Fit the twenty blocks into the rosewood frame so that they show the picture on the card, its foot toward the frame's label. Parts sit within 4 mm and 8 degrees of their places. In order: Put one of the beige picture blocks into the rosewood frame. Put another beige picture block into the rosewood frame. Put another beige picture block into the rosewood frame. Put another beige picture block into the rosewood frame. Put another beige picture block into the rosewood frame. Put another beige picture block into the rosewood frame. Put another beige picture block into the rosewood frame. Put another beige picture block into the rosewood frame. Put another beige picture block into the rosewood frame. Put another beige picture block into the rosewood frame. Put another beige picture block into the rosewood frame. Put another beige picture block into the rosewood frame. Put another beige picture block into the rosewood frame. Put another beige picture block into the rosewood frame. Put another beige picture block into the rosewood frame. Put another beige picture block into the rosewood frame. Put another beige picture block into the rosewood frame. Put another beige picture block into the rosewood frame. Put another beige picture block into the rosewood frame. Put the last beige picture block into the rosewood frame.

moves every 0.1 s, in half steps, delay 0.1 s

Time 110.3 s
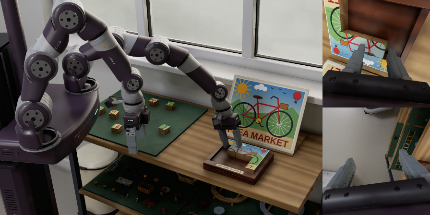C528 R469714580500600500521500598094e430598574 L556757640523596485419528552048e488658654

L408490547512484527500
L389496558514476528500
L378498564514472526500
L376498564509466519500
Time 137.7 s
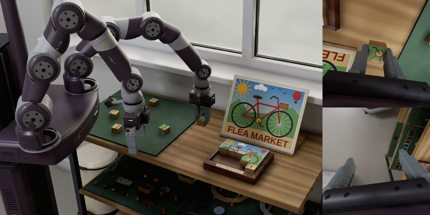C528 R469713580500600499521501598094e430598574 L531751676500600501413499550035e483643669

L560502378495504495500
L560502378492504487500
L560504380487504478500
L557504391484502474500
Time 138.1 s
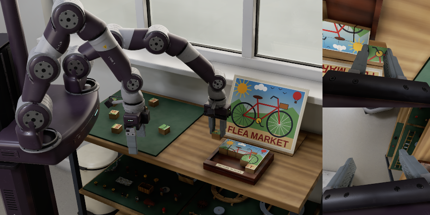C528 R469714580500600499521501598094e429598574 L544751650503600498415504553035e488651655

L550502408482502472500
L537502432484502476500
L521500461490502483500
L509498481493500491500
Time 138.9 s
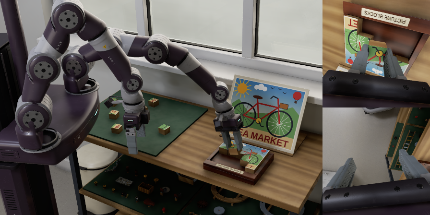C528 R469713580500600500521500598094e429598574 L557753627524596484420529552035e488656647

L500508500
L502518502
L503526504
L503526504
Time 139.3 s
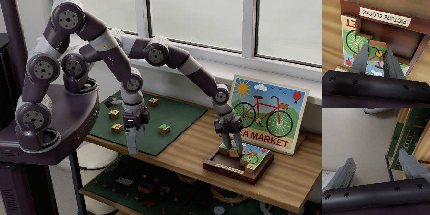C528 R468713580500600500521500598094e429598574 L557756627524596484420529552035e488658647

L500526502
L500522500
L500514500
L498506500500500498513
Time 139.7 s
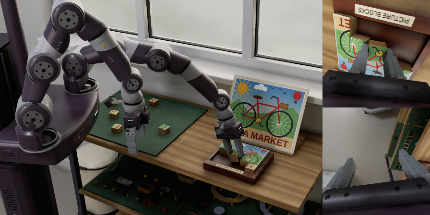C528 R469713580500600500521500598094e429598574 L558762628524596484420529552035e489664647

hold
hold
L498498500
L500498500
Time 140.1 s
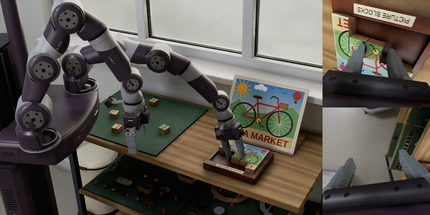C528 R468713580500600500521500598094e429598574 L558762628525596484420530552048e489664647

L505496495
L511494490
L511496490
L507498493
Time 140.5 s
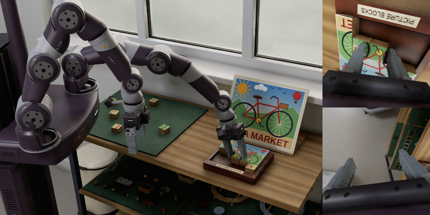C528 R469713580500600500521500598094e429598574 L560762627525596484420529552048e489666646

L504498497
hold
hold
hold
L496484501
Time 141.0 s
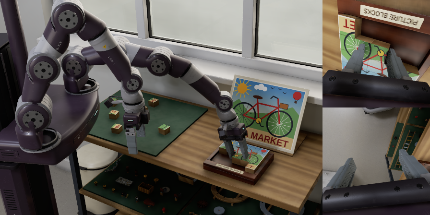C528 R468713580500600500521500598094e429598574 L560762626524596484420529552048e490667646

L491472505500500500500
L482462515503498506500
L469460527505494509508
L446472548509490519500
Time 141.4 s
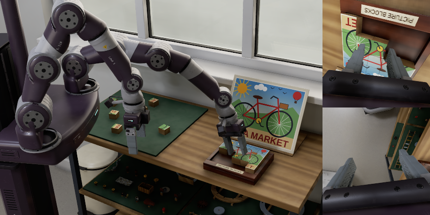C528 R469714580500600500521500598094e429598574 L559757628523596485419528552048e489661647

L425490571514484526500
L411498587514476528500
L402498595514472526500
L400498595509466519500
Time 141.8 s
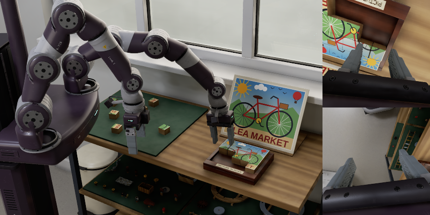C528 R469714580500600500521500598094e429598574 L545754642509599495410510543056e487651652

L400498595506462511500
L400498595503460506500
L402498595503460504500
L404498592503460504500
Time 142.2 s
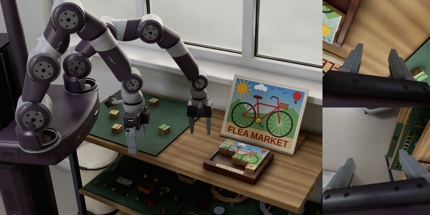C528 R468713580500600500521500598094e430598574 L524754663501600499401501517056e481640662

L404498592500460502500
L404498592500460502500
L404498592502460502500
L402498593502460502500
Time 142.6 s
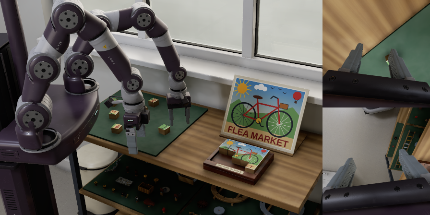C528 R469713580500600500521500598094e430599574 L504754684501600499401501487056e473633676

L404498590500460502500
L406500590500460502500
L404500592503460504500
L406498592503460504500
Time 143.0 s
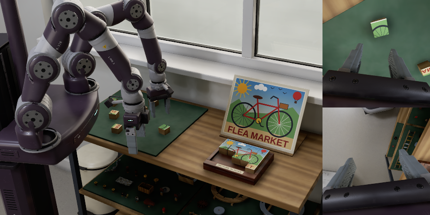C528 R468713580500600500521500598094e430599574 L483754704501600499409500458056e462631692

L406498590502460502500
L404498590502460502500
L404500592502462502500
L406502592502462502500
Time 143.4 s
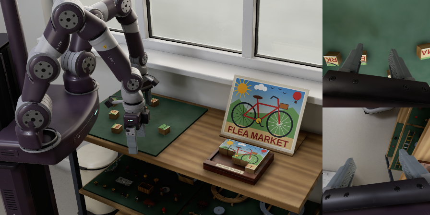C528 R469713580500600500521500598094e430599574 L463754725501600499426500433056e448630707

L406504592502462502500
L404508592501464504500
L408510592501468504500
L415510585502474502500
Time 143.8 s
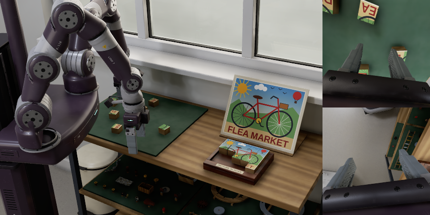C528 R468713580500600500521500598094e430599574 L443755746501600499447500415056e433634719

L427508571502482502500
L448506548502488502500
L469502527
L487500510502498502500
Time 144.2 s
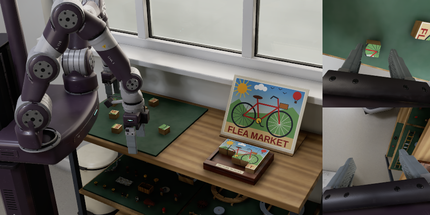C528 R468713580500600500521500598094e430599574 L428757761501600499461499408056e422639726

hold
hold
hold
L500516500
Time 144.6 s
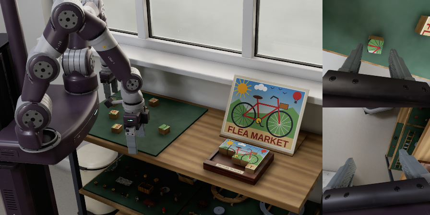C528 R468713580500600499521500598094e430599574 L426757762500600500461500408056e422640726

L498532502
L498538502
L500534500500500500494
L500520498
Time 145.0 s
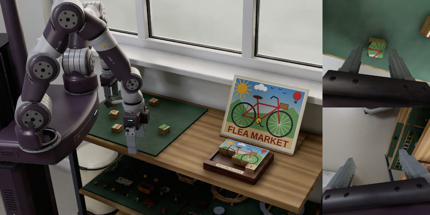C528 R468713580500600499521500598094e430599574 L426763763500600500461500408056e422645728

L500506498502500500479
hold
hold
hold
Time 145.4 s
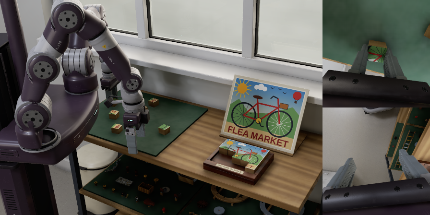C528 R468713580500600499521500598094e430599574 L426766763500600500461500408035e422648729

L500498498500500500492
L499486496
L505470491
L519446477500504500500
L535428461498510500500
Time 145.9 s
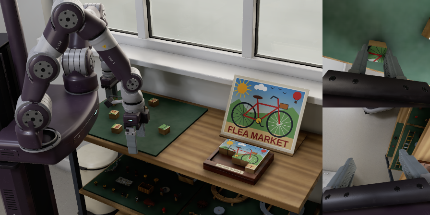C528 R468713580500600499521501598094e430599574 L427763762500600500461500408035e422645728

L556438440498518500500
L574460421498524500500
L582482410498530498500
L587494403498536498500
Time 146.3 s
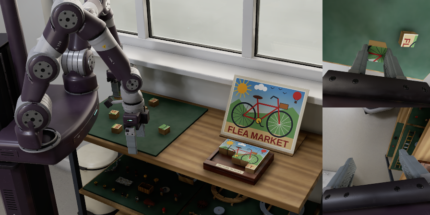C528 R468713580500600499521501598094e430599574 L439751750499600501450500413035e430632719

L589498401498538498500
L589498401498540498500
L589498403498542498500
L589498403498542498500
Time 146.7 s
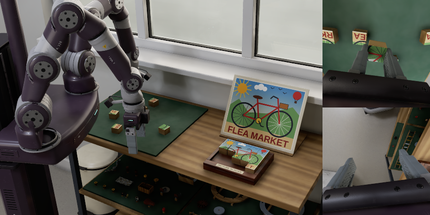C528 R468713580500600499521501598094e430599574 L458751729499600501428500431035e444628708

L589498403498542498500
L589498403498542498500
L589498403498542498500
L589500403498542498500
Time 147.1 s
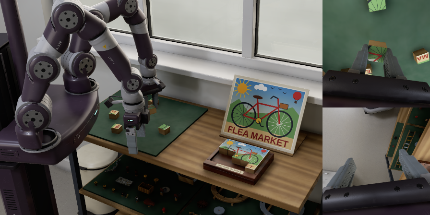C528 R469713580500600499521501598094e430599574 L478751708499600501410499457035e459628693

L589500403498542498500
L589498403497542496500
L591498400497542496500
L589498401498542498500
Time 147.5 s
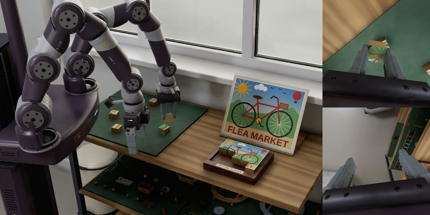C528 R469713580500600499521501598094e430599574 L498751687499600501401499487035e470630678

L589498403498542498500
L591498402498542498500
L591500402495540495500
L593502400495540491500
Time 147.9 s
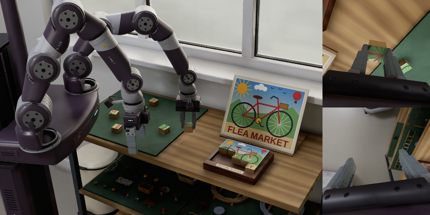C528 R469713580500600499521501598094e430599574 L517751666499600501402499519035e478636663

L595504400492538483500
L593504402486534474500
L582504412484526470500
L571502427486518472500
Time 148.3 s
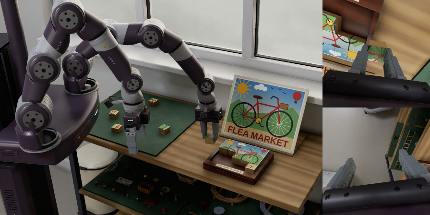C528 R469714580500600499521501598094e429598574 L538752644509599494411511545035e484644653

L548500451489512479500
L526498472492508485500
L510498486
hold
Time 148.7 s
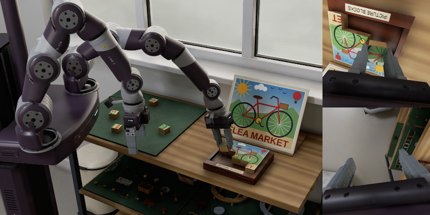C528 R469713580500600500521500598094e429598574 L549753633523596485419528552035e485649649

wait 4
L498498500
hold
hold
L498506502
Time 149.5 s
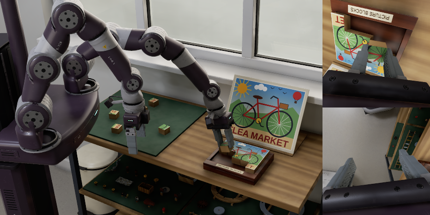C528 R469713580500600500521500598094e429598574 L549753632524596484420529552035e485649649

L500516502
L500524502
L500528502
L502526502
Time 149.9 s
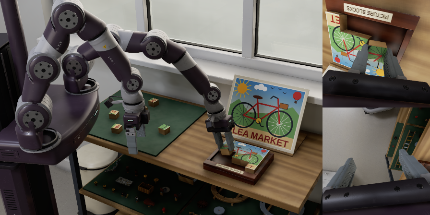C528 R469713580500600500521500598094e429598574 L550757633524596484420529552035e486652649

L500522502
L498514502
L498506500500500500513
hold
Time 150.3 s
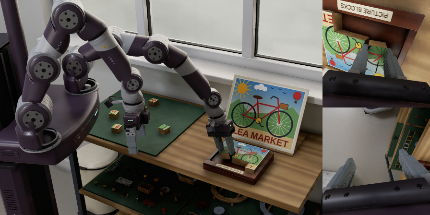C528 R469713580500600500521500598094e429598574 L550762633524596484420529552035e487657650

hold
hold
hold
L505498495
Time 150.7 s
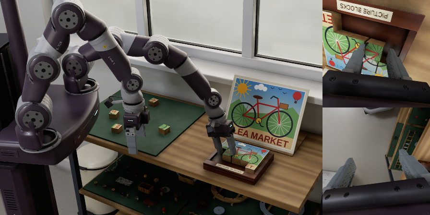C528 R469713580500600500521500598094e429598574 L550762633524596484420529552048e487657650

L513498490
L513498490
L507498493
hold
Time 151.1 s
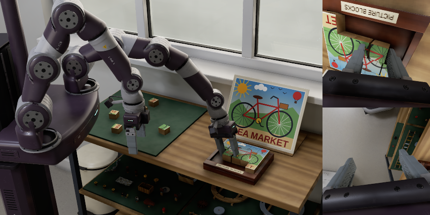C528 R469714580500600500521500598094e429598574 L552762631524596484420529552048e488659649

L500496500
hold
hold
L496486503
L491472505
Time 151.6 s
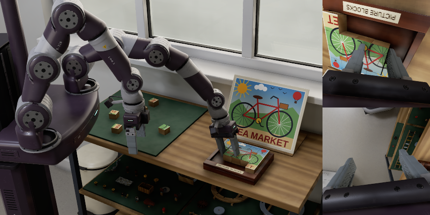C528 R469714580500600500521500598094e429598574 L553761631524596484420529552048e488659649

L482462513503496504500
L471462524503490510508
L450474545507478519500
L427490567510466529500
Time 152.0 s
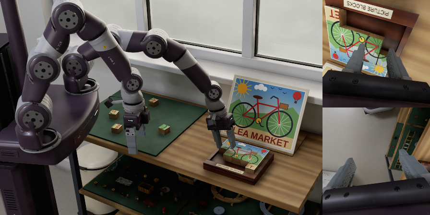C528 R468713580500600500521500598094e429598574 L548754636521597487416524548056e486652650

L410498581512454531500
L400498591512442527500
L398498595507430519500
L400498593504424512500
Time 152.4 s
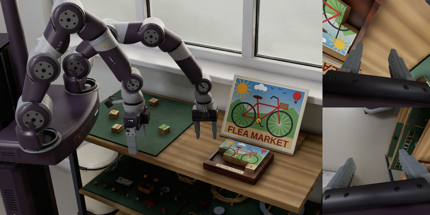C528 R469714580500600500521500598094e430598574 L529754654504600498401504513056e484643656

L400502591503422508500
L402504591503422504500
L402508591502428502500
L403510588502438502500
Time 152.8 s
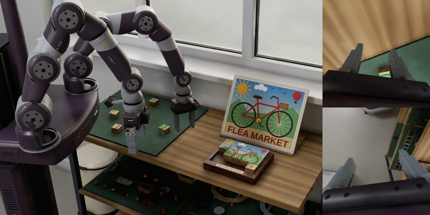C528 R468713580500600500521500598094e430599574 L509755674501600499410501457056e477635668

L412512579500450502500
L426510565500462502500
L450506543502476502500
L471502524502488502500
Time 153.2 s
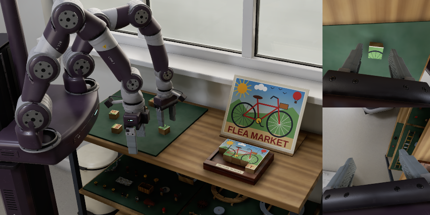C528 R468713580500600500521500598094e430599574 L492757690501600499430500429056e471634682

L485500510
hold
hold
L498514498
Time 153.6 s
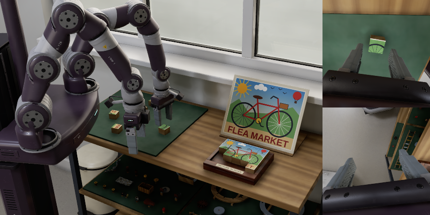C528 R469714580500600500521500598094e430599574 L489758693500600500432500427056e469634684

L498532498500498500500
L498538498
L500534498502500500494
L498520498
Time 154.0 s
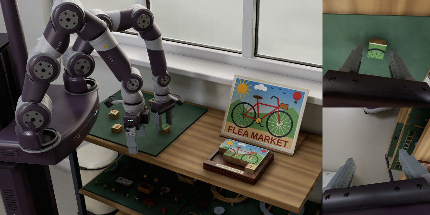C528 R469713580500600499521501598094e430599574 L489765693500600500433500426056e472639685

L498506498500500498477
hold
hold
hold
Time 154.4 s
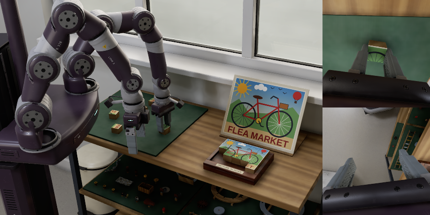C528 R468713580500600499521501598094e430599574 L489767692500600500433500426035e473641686

L498496498500500500492
L498486498
L499470496500504500500
L505446491500516500500
L512430484500530500500
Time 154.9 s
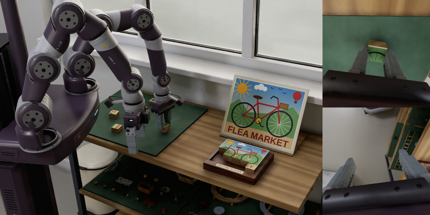C528 R469713580500600499521501598094e430599574 L490762692500600500430500428035e472639685

L522440473500550502500
L531460461500566502500
L542480452498578500500
L548494443498584500500
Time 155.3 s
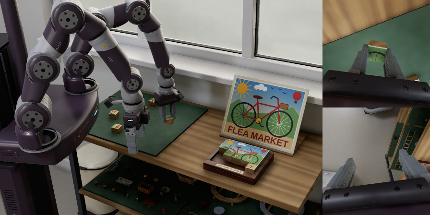C528 R468713580500600499521501598094e430599574 L496751685500600501407500463035e470629678

L554498438498586500500
L555498434498586498500
L557498433498586498500
L557498433498586498500
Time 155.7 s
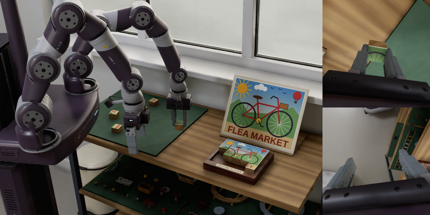C528 R469713580500600499521501598094e430599574 L508751671499600500404499527035e474631669

L557498433498586498500
L557500433498586498500
L557500433500586500500
L557500433500586498500
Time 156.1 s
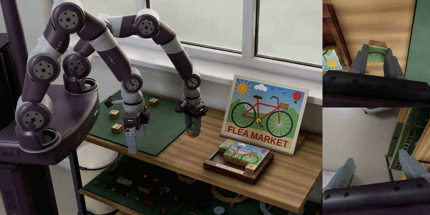C528 R469713580500600499521501598094e430599574 L521751657499600500441499581035e479636659

L557500433502586498500
L556502438506586497500
L553504446515584494500
L548504453525582490500
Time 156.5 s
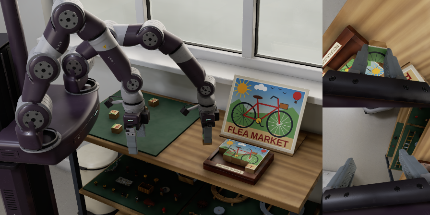C528 R469713580500600499521501598094e429598574 L533752643501600504503495600035e484643650

L539502464529570490500
L529502476529554490500
L518502485521536493500
L509500493514520496500
